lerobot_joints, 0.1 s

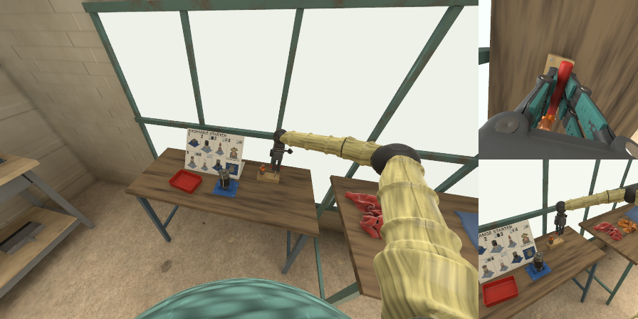R joints 87 43 75 78 -89 -75 -35, 868 -325 118, -2 -3 -100, -94 34 1, 14. Torso joints 788. Camera 135 -9 826, 76 -8 -64, -10 -99 0
{"j1.pos": 87.4, "j2.pos": 42.8, "j3.pos": 74.9, "j4.pos": 77.7, "j5.pos": -89.3, "j6.pos": -75.2, "j7.pos": -34.9, "grip.pos": 12, "t1.pos": 788.0}

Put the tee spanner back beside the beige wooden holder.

{"j1.pos": 86.9, "j2.pos": 43.3, "j3.pos": 75.1, "j4.pos": 77.7, "j5.pos": -88.8, "j6.pos": -74.1, "j7.pos": -35.5, "grip.pos": 0, "t1.pos": 788.0}
